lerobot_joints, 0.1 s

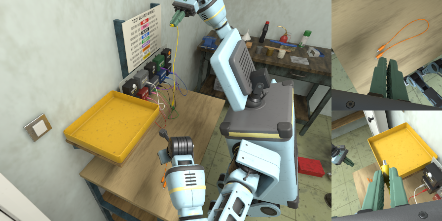R joints 159 12 -71 23 130 -100 -35, 532 -105 694, 21 80 -57, 97 -24 1, 10. L joints 118 87 -64 140 -74 83 -164, 352 299 276, 34 -28 -90, -64 -77 0, 4. Torso joints 426. Base. Camera 143 738 981, 34 -67 -66, -89 -46 1
{"right_j1.pos": 158.7, "right_j2.pos": 12.0, "right_j3.pos": -71.5, "right_j4.pos": 22.7, "right_j5.pos": 130.0, "right_j6.pos": -100.1, "right_j7.pos": -35.3, "right_grip.pos": 9, "left_j1.pos": 118.1, "left_j2.pos": 87.4, "left_j3.pos": -64.3, "left_j4.pos": 140.1, "left_j5.pos": -74.1, "left_j6.pos": 83.0, "left_j7.pos": -164.1, "left_grip.pos": 3, "t1.pos": 426.4, "forward.pos": 0.0, "left.pos": 0.0, "turn_left.pos": 0.0}

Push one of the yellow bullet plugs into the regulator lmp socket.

{"right_j1.pos": 158.7, "right_j2.pos": 12.0, "right_j3.pos": -71.5, "right_j4.pos": 22.6, "right_j5.pos": 130.1, "right_j6.pos": -100.2, "right_j7.pos": -35.3, "right_grip.pos": 0, "left_j1.pos": 118.1, "left_j2.pos": 87.3, "left_j3.pos": -64.3, "left_j4.pos": 140.1, "left_j5.pos": -74.1, "left_j6.pos": 83.0, "left_j7.pos": -164.0, "left_grip.pos": 6, "t1.pos": 426.4, "forward.pos": 0.1, "left.pos": 0.0, "turn_left.pos": 0.0}
